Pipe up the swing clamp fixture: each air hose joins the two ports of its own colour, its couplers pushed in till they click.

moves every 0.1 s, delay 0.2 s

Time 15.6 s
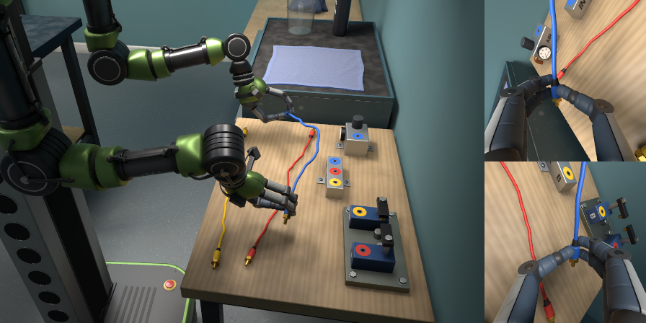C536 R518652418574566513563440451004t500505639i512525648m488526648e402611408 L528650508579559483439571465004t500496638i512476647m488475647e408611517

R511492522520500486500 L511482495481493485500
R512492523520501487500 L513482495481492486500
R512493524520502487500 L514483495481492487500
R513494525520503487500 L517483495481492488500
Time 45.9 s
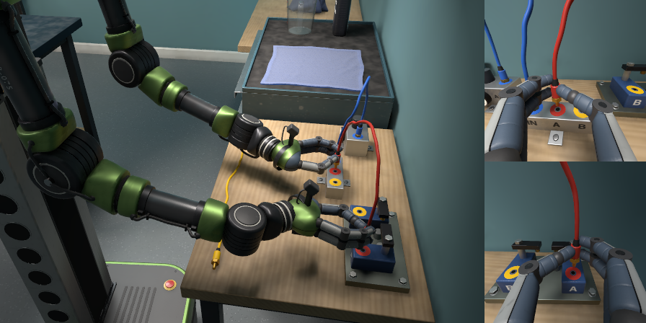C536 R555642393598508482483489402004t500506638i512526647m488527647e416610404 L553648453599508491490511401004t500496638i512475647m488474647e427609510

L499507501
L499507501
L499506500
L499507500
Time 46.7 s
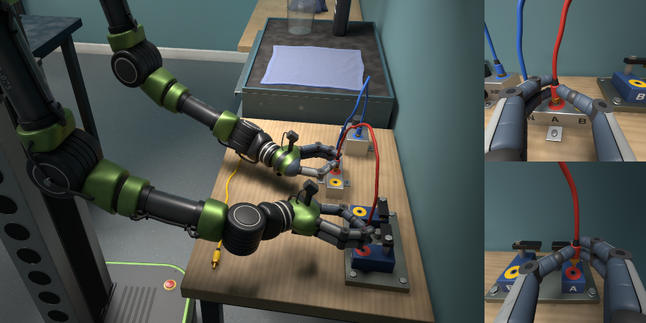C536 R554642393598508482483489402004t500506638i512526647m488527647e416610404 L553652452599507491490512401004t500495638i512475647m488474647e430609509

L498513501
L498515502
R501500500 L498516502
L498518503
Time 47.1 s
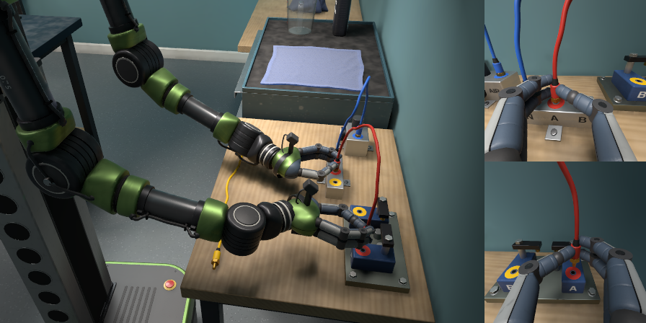C536 R554642393598508482483489402004t500506638i512526647m488527647e417610404 L554653452599506491490512401003t500495637i512475647m488474647e431608508

L499517502
L498519502t500480486
L498521502
L498523502
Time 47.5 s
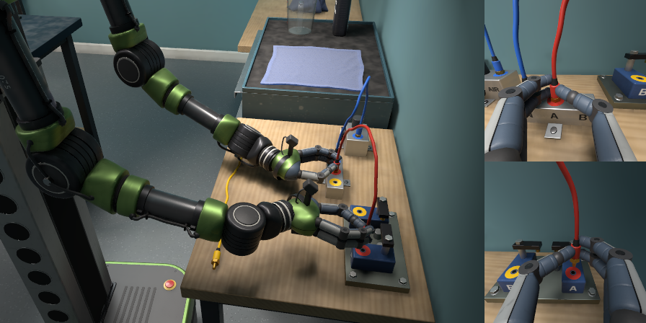C536 R554642393598508482483489402004t500506638i512526647m488527647e417610404 L554654452599506491490513401003t500494637i512474647m488474647e432608508

L502502500500500500500
hold
hold
hold
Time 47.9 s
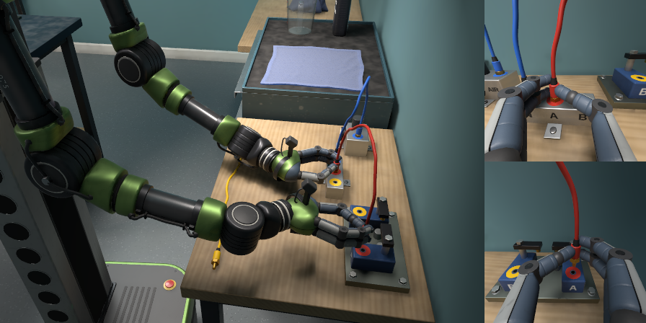C536 R554642393598507482483489402004t500506638i512526647m488527647e417610404 L554654452600504491491513401003t500494637i512474647m488473648e433608507

hold
R499500500
hold
L501501500
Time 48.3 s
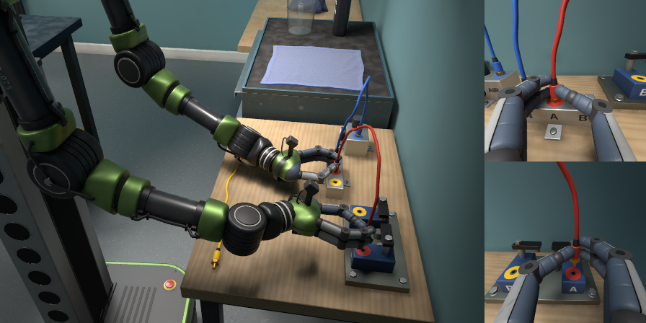C536 R555642393598508482483489402004t500506638i512526647m488527647e417610404 L554654452600504491491513401003t500494637i512474647m488473647e432608508

L500498500
L499497500
hold
hold
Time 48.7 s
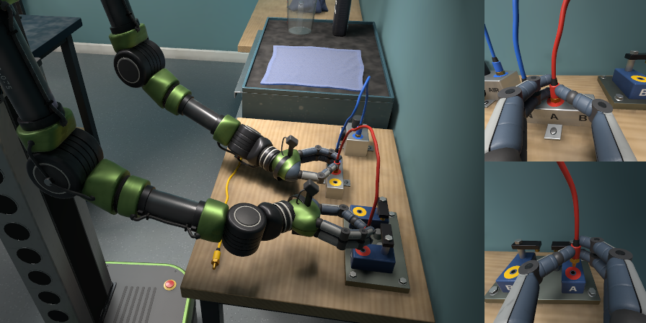C536 R555642393598508482483489402004t500506638i512526647m488527647e417610404 L554654452599505491491513401003t500494637i512474647m488473647e432608508

hold
Lt500505504i500500499m500503499
Lt500527512i500485500m500488500
Lt500539513i500480499m500485499
L501499500500500500500t500538510m500484499
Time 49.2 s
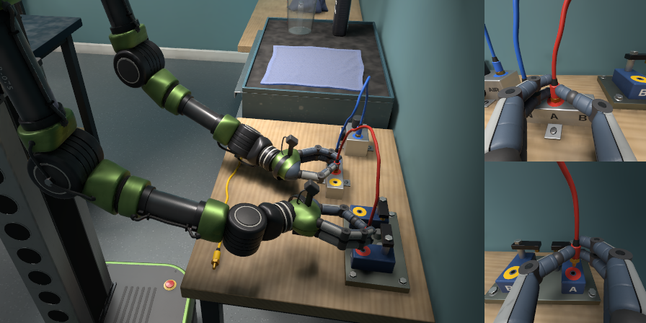C536 R555642393598508482483489402004t500506638i512526647m488527647e417610404 L554654452599505491490513401004t500495637i512473647m488473648e431608508

Lt500501501i500499500m500498500
L499500501t500482496i500507500m500506500
Lt500477494i500509500m500509500
Lt500486495
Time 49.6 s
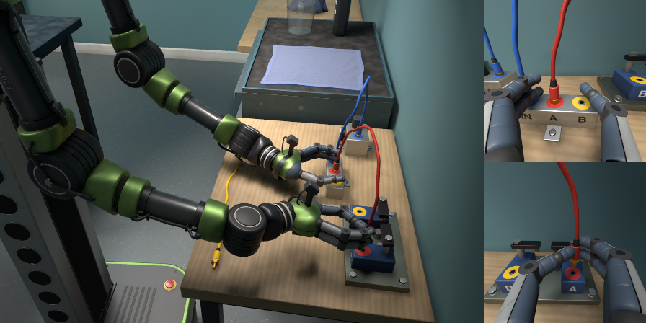C536 R555643393598508482483489402004t500506638i512526647m488527647e417610404 L554654452599505491490513401056t500531651i512456647m488458647e431608508

Lt500493497
hold
hold
R499500501 Lt500499500
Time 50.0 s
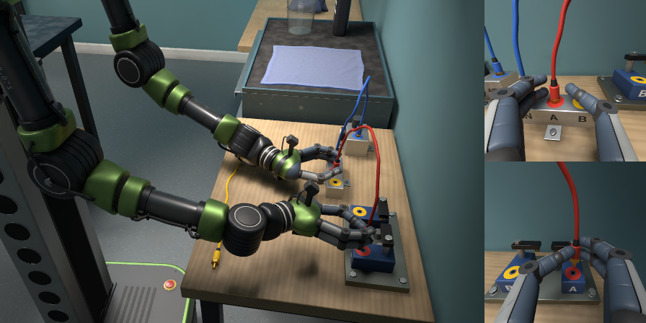C536 R555642393598508482483489402004t500506638i512526647m488527647e417610404 L554654452599505491490513401025t500508645i512465647m488467647e431608508

R499501501500500501500
R499503502500500502500
R499505501
R499506501
R499506500
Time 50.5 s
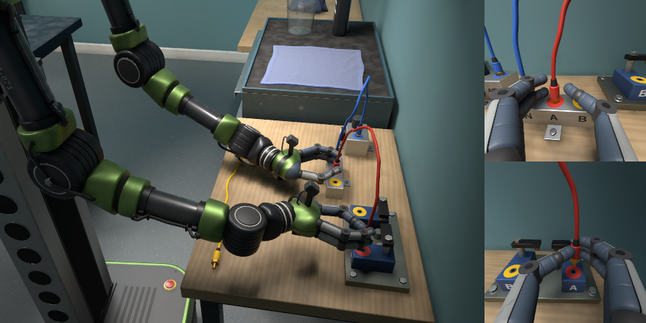C536 R555643393598509482483488402004t500506638i512526647m488527647e417610404 L554654452599505491490513401023t500506644i512465647m488467647e431608508

R499506500
R499506501
R499507501
R499506501
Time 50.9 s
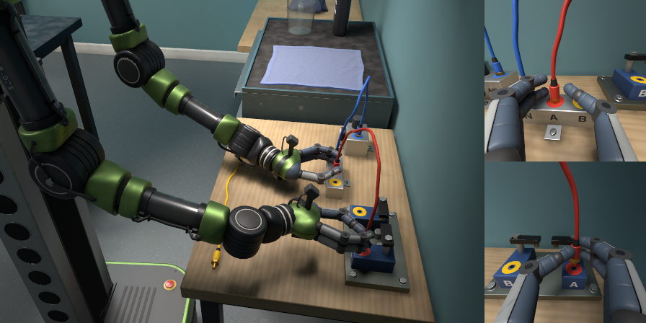C536 R555646393598510482483489402004t500506638i512526647m488527647e417610404 L554654452599505491490513401023t500506644i512465647m488467647e431608508

R499507500
R499507500
R499508501
R499509501
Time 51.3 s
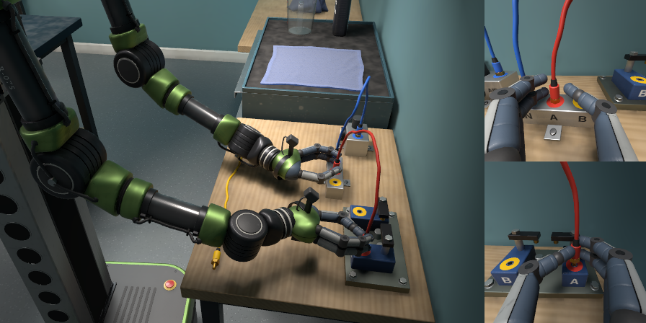C536 R555648393598509482483488402004t500506638i512526647m488527647e418610404 L554654452599505491490513401023t500506644i512465647m488467647e431608508

R499510501
R499511501
R498512501
R498514500
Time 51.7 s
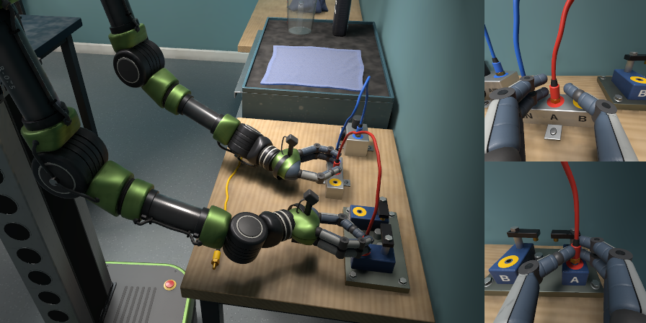C536 R555649393598509482483488402004t500506638i512526647m488527647e419609404 L554654452599505491490513401023t500506644i512465647m488467647e431608508

R498515500
R499514500502500501500
R499516501
R499519501
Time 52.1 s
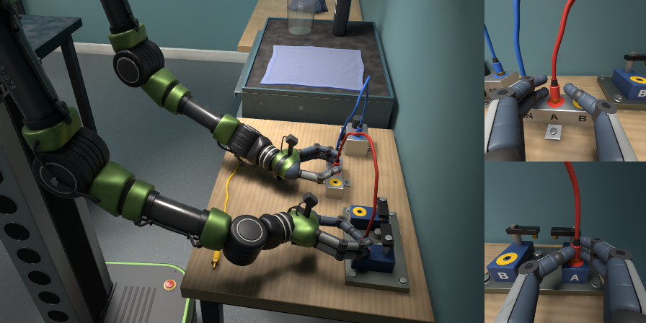C536 R555650393598508482483487402003t500506637i512527647m488527647e420609404 L553653452599505491490513401023t500506644i512465647m488467647e431608508

R499521501
R498523501
R498525501
R503502499500500501500
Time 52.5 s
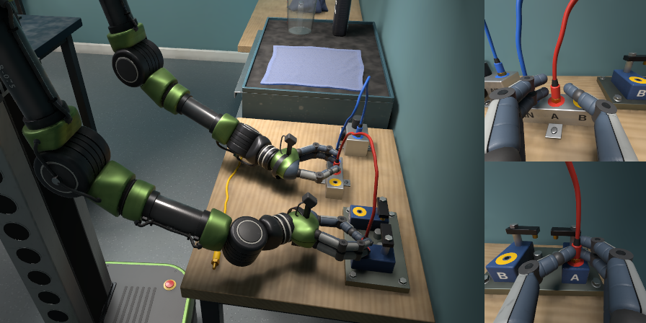C536 R555651393598506482483487402003t500507637i512527647m488527647e422609403 L553653452599505491490513401023t500506644i512465647m488467647e431608508

hold
hold
hold
hold
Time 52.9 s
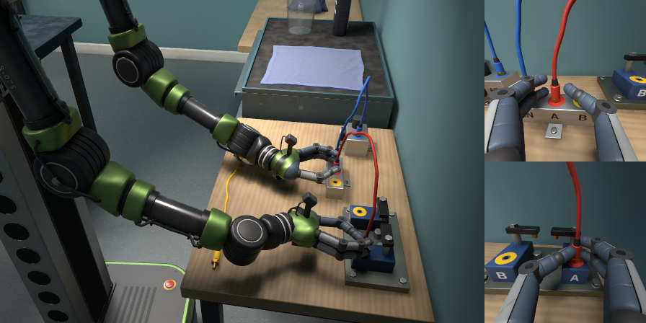C536 R555650393598506481483486403003t500507637i512527647m488527647e421609403 L553654452599505491490513401023t500506644i512465647m488467647e431608508

hold
R501501500
R500499500
R500498500
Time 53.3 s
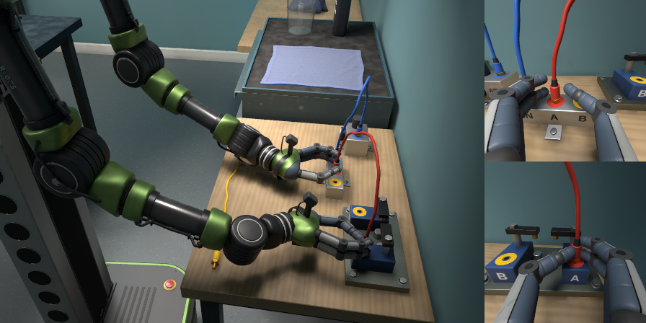C536 R555650393598507481482486403003t500507637i512527647m488527647e421609404 L553653452599505491490513401023t500506644i512465647m488467647e431608508

hold
hold
hold
Rt500504498i500489496m500488496
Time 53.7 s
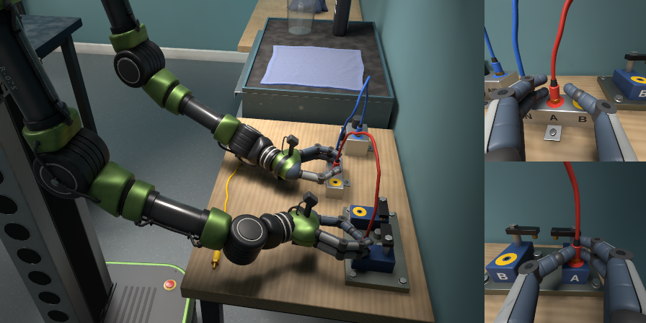C536 R555650393598507481483487402003t500507637i512527647m488527647e420609404 L554654452599505491490513401023t500506644i512465647m488467647e431608508

Rt500479511i500522499m500522499
Rt500468513i500523499m500523499
Rt500462513i500524499m500525499
Rt500493502i500506499m500506499
Rt500513496i500494500m500494500
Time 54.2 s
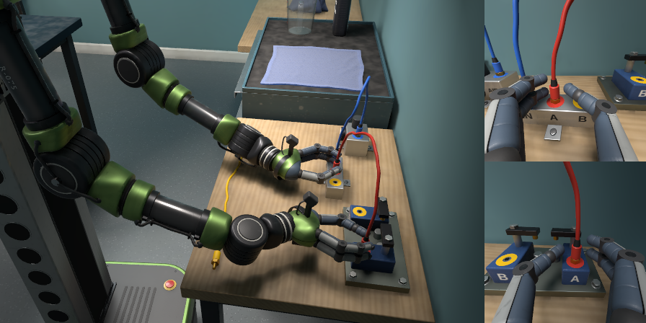C536 R555650393598507482483487402044t500484648i512545647m488545647e420609404 L554654452599505491490513401023t500506644i512465647m488467647e431608508

Rt500520493i500490500m500490500
Rt500514495m500492500
Ri500496500
hold
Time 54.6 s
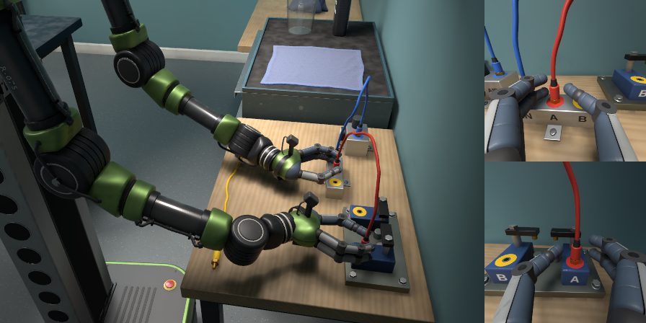C536 R555650393598507482483487402035t500491645i512542647m488543647e420609404 L554654452599505491490513401023t500506644i512465647m488467647e431608508

hold
Ri500499500
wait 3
R489496502500500499500 L488496503499500499500
R477494503500500498500 L476493507499501497500
R462492505498499497500 L461491514500503495500
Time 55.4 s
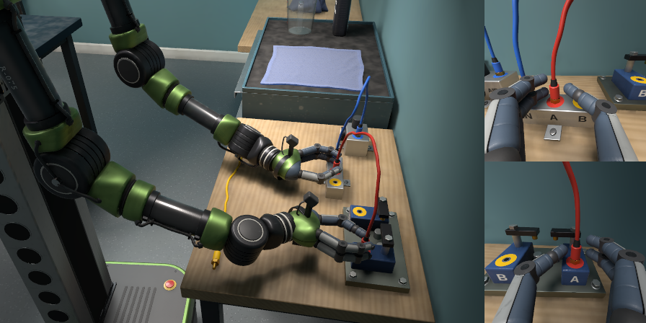C536 R555650393598507482483487402027t500495644i512540647m488540647e420609404 L554654452599505491490513401023t500506644i512465647m488467647e431608508

R451492506495497497500 L453489522502505493500
R448494506490494499500 L451492529506508492500
R450496505486491501500 L454494533510511491500
R456499503483489504500 L459498534514514491500
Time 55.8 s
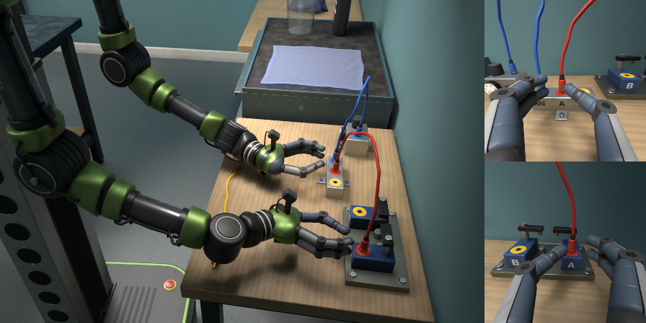C536 R543648395599504483484484403027t500495644i512540647m488540647e410611406 L542651457599500487488514402023t500506644i512465647m488467647e420610513

R461501502482488505500 L465501533517515492500
R465503500482489507500 L469503531519515495500
R467503500482489508500 L472503529520514497500
R469503499482490509500 L474502528521512499500
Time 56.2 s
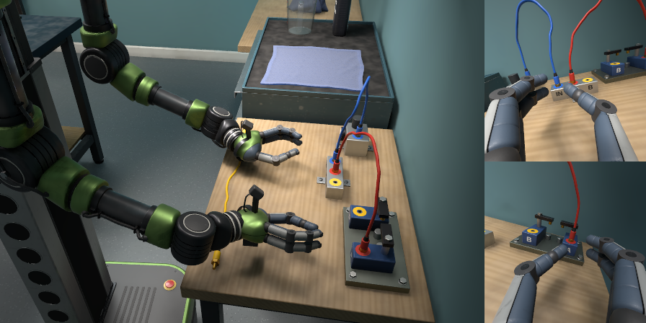C536 R529647396600506495497466406027t500495644i512540647m488540647e397611410 L529650468596494472475531408023t500506644i512465647m488467647e406611519

R470502499482490509500 L476502527521511501500
R472502499482491510500 L479502526522510503500
R473502499482491511500 L480502525522510504500
R474502499483491512500 L482501524522509505500
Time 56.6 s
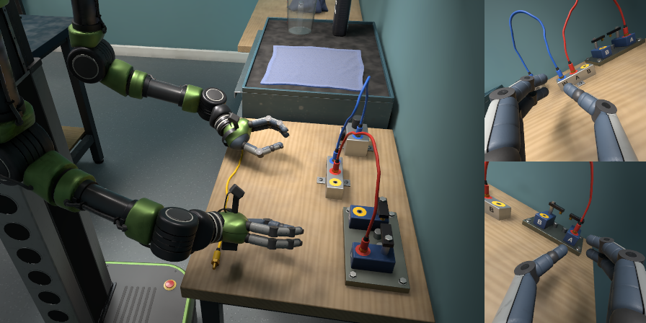C536 R519649397599517504513448416027t500495644i512540647m488540647e390610413 L520651477590501457463551423023t500506644i512465647m488467647e397610519

R475502498483492512500 L483502524522508506500
R476502498483492512500 L484501523523506507500
R476502498483492512500 L484501522523506507500
R476502499483493513500 L484500521523505508500
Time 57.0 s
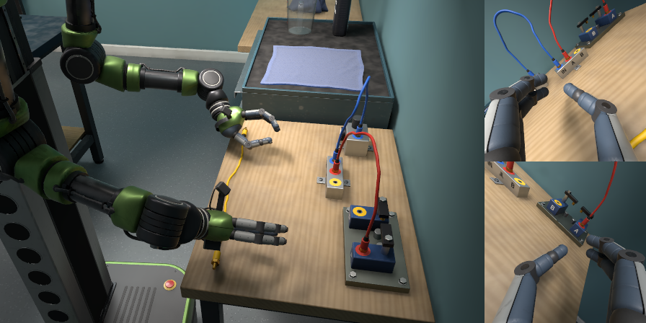C536 R510650396595531509528435430027t500495644i512540647m488540647e386609416 L514652485585518450452567443023t500506644i512465647m488467647e392609516

R476501499483493513500 L485500521522505508500
R477501499483493513500 L486499521522504509500
R477501498483493514500 L486499520522504509500
R477501498483494514500 L485499520523503509500
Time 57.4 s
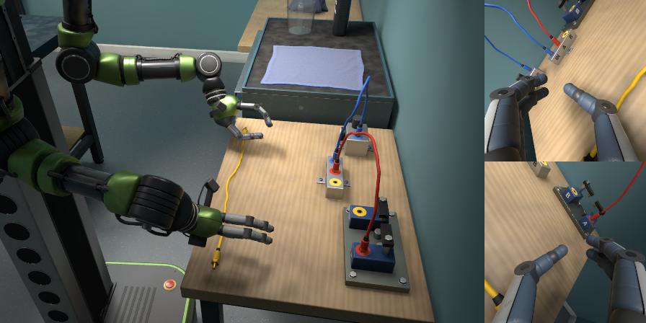C536 R502651396588547510544428446027t500495644i512540647m488540647e383608417 L509653492579538452443574465023t500506644i512465647m488467647e390608515

R476501499483494514500 L485500520523503509500
R476501499484494514500 L485500520522502510500
R475502499484494514500 L485500520522501510500
R475502499484495514500 L484500520522500510500
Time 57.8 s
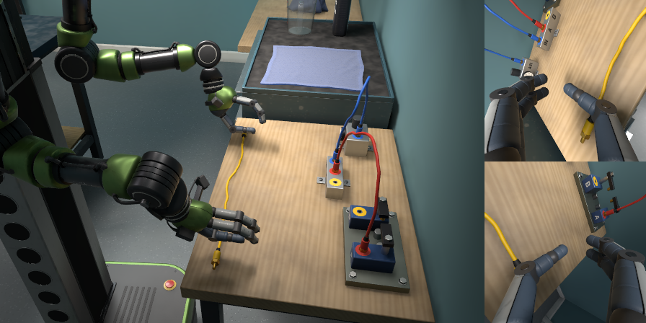C536 R494652396578562505559428464027t500495644i512540647m488540647e380607416 L504653499573557462435575487023t500506644i512465647m488467647e389608515

R474503499483495514500 L484501520522500510500
R474504500483495514500 L483502521522499511500
R474505499484495514500 L483502521522499511500
R476507500485495514500 L484504520520498511500
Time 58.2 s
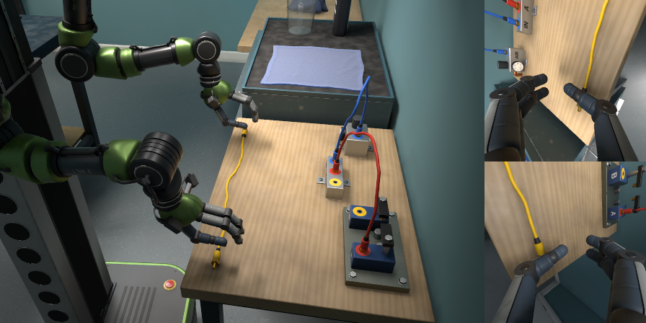C536 R485653395567574497573434481027t500495644i512540647m488540647e378607414 L499654506565572478427568506023t500506644i512465647m488467647e389608517

R478509499487496513500 L486506517517498510500
R484510500490496511500 L490508513514498508500
R489510500493497508500 L493509508510499506500
R495507500496498505500 L496507504506500504500
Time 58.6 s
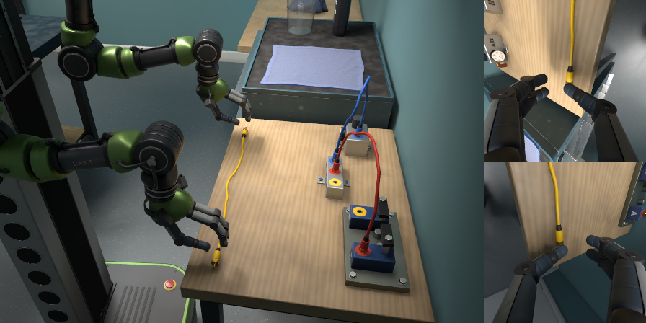C536 R477656395555583487583444496027t500495644i512540647m488540647e376607411 L494656513556583496419556518023t500506644i512465647m488467647e391609519

L497503502503500502500
hold
hold
hold
